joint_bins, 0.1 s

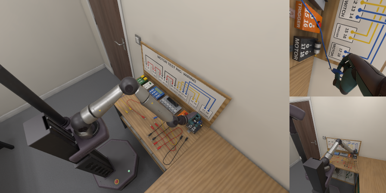R joints 15 65 -33 79 -27 -39 -26, 677 -415 997, 42 -80 -44, 89 46 0, 2, tips 17 34 106, 19 57 108, 7 45 62, -10 43 56, -22 42 51. Torso joints 777. Base. Camera 174 -523 1862, 33 50 -80, 78 -62 -7

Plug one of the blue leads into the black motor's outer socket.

128 128 128 128 128 128 128 0 128 126 129 127 129 129 128 128 128 128 128 128 128 128 128 128 128 128 128
